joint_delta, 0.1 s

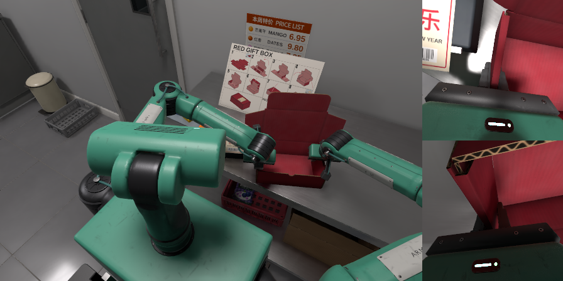R joints 104 40 -116 103 -100 50 -136, 665 -162 37, 40 21 -89, -41 91 3, 19. L joints 92 19 -100 111 -115 92 -62, 546 31 24, 39 17 -90, 41 -91 0, 9. Torso joints 609. Base. Camera -64 -189 828, 56 40 -73, 54 -84 -5

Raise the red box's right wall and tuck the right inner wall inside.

R500493492501476505514490 L501500493509486502507498 B500500500
